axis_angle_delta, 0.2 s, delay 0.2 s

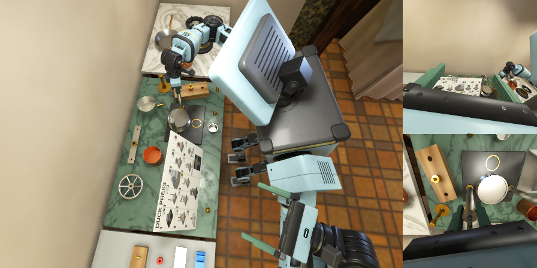R 472 -275 994, 0 0 -100, -6 100 1, 27. L 266 332 1329, 87 -47 -15, -46 -88 8, 110. Base. Camera 390 316 1801, -3 -37 -93, -100 8 0

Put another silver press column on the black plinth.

right position: -0.1 0.0 -0.7; gripper: 2.1
left position: 0.0 0.0 0.0
base: 0.0 0.0 0.0
